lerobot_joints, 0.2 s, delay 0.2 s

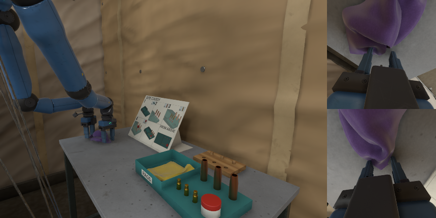R joints -39 32 45 0 -77 -55, 486 115 17, 0 0 -100, 100 8 0, 47. L joints 7 1 90 0 -92 -69, 439 262 22, 0 0 -100, -88 -47 0, 44. Torso joints 773. Base. Camera -63 -849 399, 72 67 -18, 68 -73 0
{"right_j1.pos": -39.2, "right_j2.pos": 32.0, "right_j3.pos": 44.7, "right_j4.pos": -0.1, "right_j5.pos": -77.0, "right_j6.pos": -55.5, "right_grip.pos": 50, "left_j1.pos": 7.4, "left_j2.pos": 1.2, "left_j3.pos": 90.2, "left_j4.pos": -0.1, "left_j5.pos": -91.6, "left_j6.pos": -69.5, "left_grip.pos": 47, "t1.pos": 772.8, "forward.pos": 0.0, "left.pos": 0.0, "turn_left.pos": 0.0}

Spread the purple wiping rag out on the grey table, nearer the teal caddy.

{"right_j1.pos": -39.1, "right_j2.pos": 32.3, "right_j3.pos": 43.8, "right_j4.pos": -0.1, "right_j5.pos": -76.3, "right_j6.pos": -55.5, "right_grip.pos": 49, "left_j1.pos": 7.4, "left_j2.pos": 1.3, "left_j3.pos": 89.6, "left_j4.pos": -0.1, "left_j5.pos": -91.0, "left_j6.pos": -69.5, "left_grip.pos": 43, "t1.pos": 772.8, "forward.pos": 0.0, "left.pos": 0.0, "turn_left.pos": 0.0}
